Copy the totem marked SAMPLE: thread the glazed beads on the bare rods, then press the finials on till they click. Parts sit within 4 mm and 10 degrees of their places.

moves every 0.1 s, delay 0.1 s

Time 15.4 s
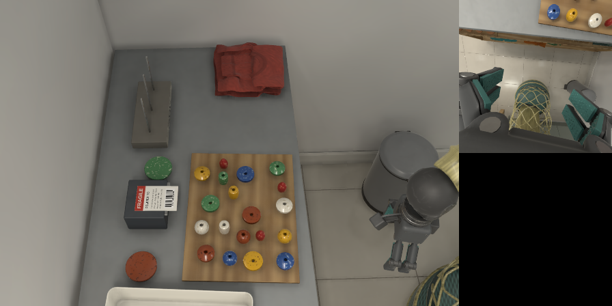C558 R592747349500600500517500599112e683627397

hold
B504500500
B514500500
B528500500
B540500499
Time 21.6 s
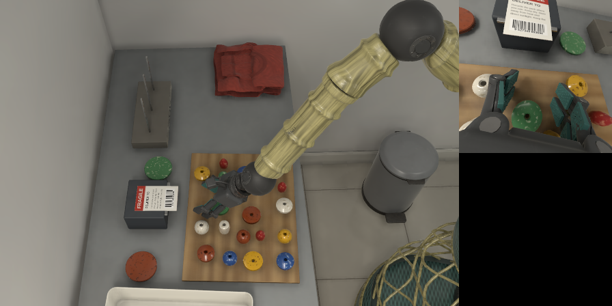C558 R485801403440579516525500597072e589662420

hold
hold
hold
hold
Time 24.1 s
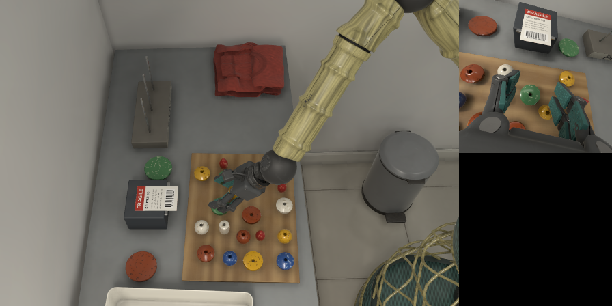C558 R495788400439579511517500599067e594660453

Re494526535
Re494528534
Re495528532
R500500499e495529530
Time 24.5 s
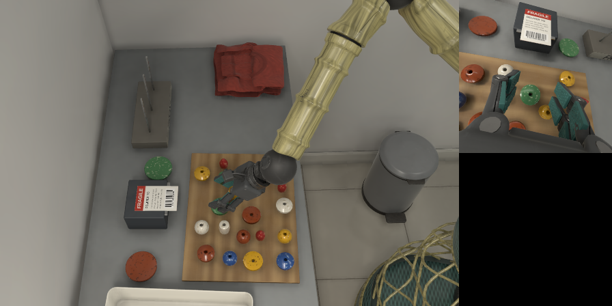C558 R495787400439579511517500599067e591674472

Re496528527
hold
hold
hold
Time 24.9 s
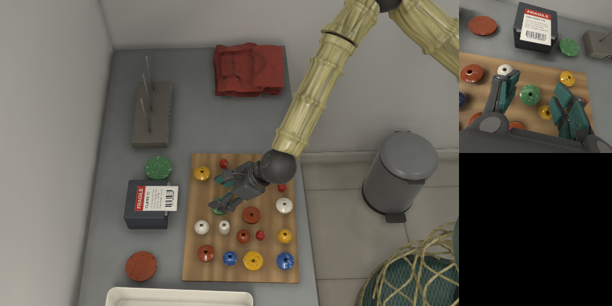C558 R495787401439579511517500599067e590682478

hold
hold
R502500502500493500500e505504513
R503500503499486500500
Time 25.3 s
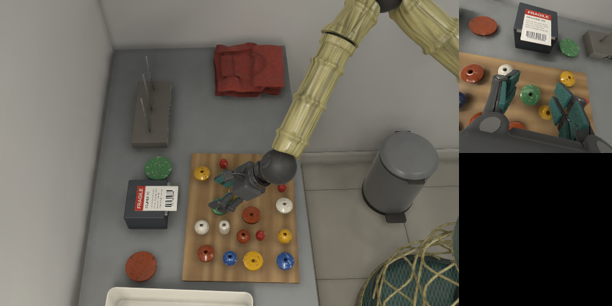C558 R495787400439579510515500599067e590681478

R502502504499483500500
R501504502500483500500
R499506499500483500500
R499505498499483500500
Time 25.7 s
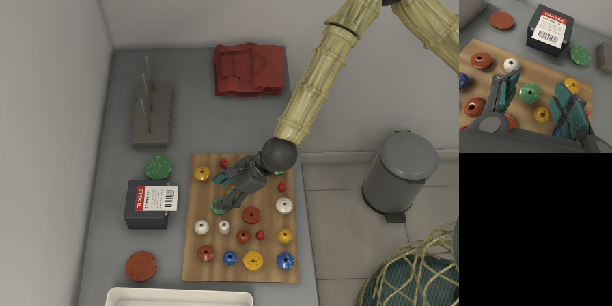C558 R496789401439579494490500600067e594684486

R498506499499484500500
R497509499499486500500
R494517497500492500500
R492523497
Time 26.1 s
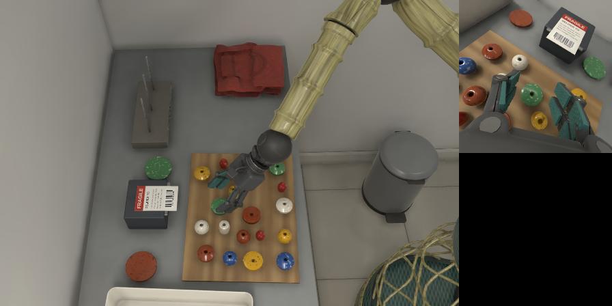C558 R494794401442579480468500595067e594687490

R493522497
R495516497
R497507499
hold
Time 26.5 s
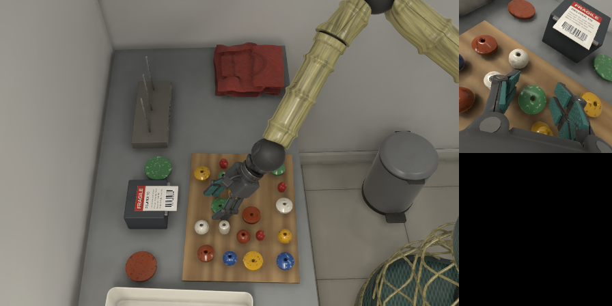C558 R492801400442579480468500595067e591692489

hold
R501500499500500500480
hold
hold
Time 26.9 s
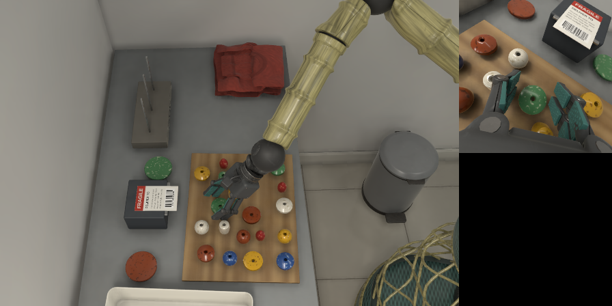C558 R492801400441579480468500595059e591692489

R500500500
Re500503503
R500499500500500500493
R500499500500500500504
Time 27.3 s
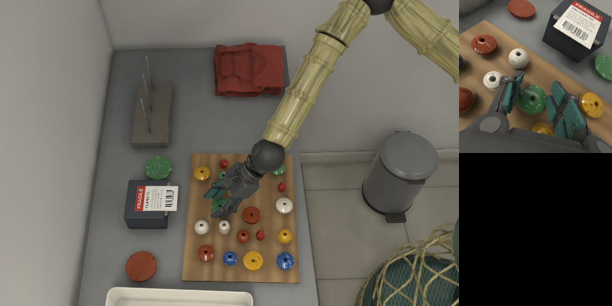C558 R492801400442579480468500595053e591693489

hold
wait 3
R500495500
R500488500
R497475503
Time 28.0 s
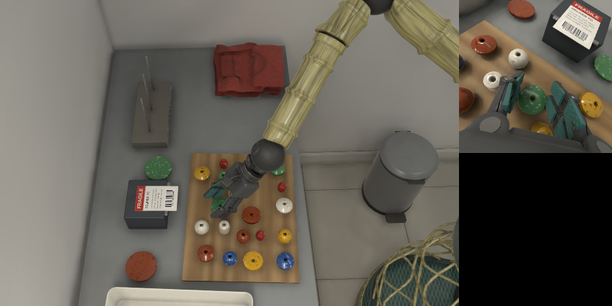C558 R492800400441579480468500595053e591692489

R493464507
R486459515500503500500e514479502
R480461522500506500500e512485504
R474465528500507500500e509490504
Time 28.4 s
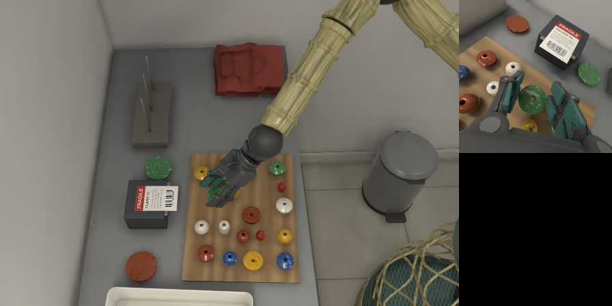C558 R489786403441578481470500595053e596684490

R472468531500508500500e507493503
R471472532500509500500e504496502
R470473533500510500500e501497500
R469474534501510500500e499498498
